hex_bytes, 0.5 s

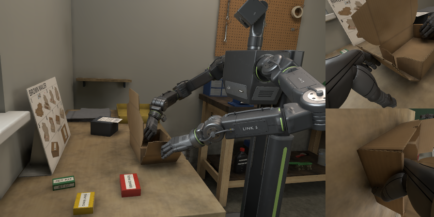R -73 402 1105, -63 77 -7, 33 19 -93, 5, tips 15 33 103, 17 51 104, 4 51 104, -10 50 102, -23 50 92. L 68 351 822, -9 89 45, 99 14 -7, 74, tips 12 4 104, 17 -83 105, 3 -83 105, -11 -83 102, -23 -83 88. Base. Camera 1221, 1 21 98, 100 -5 0

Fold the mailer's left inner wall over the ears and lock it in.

800800800800800800FFF80080080080080080080080080080080080080080080097D672861791715D0918E80080080080280F8017FF80C7FF80080F800800800800800800800
